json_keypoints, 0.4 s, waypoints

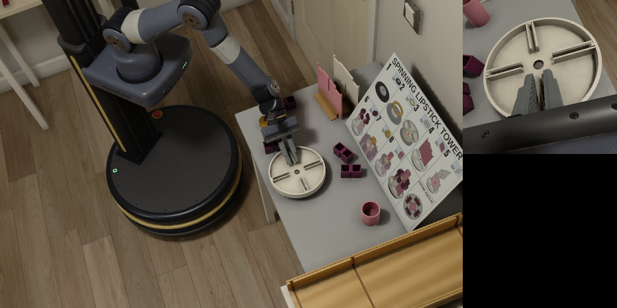R 676 -74 48, 63 -52 -58, -63 -77 0, 13. Base. Camera 1237 -880 1636, -39 39 -83, 85 51 -15
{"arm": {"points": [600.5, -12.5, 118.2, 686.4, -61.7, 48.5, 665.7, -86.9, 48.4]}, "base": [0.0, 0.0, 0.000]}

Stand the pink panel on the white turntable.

{"arm": {"points": [600.5, -12.2, 117.4, 691.7, -54.8, 47.6, 660.3, -93.2, 47.6]}}
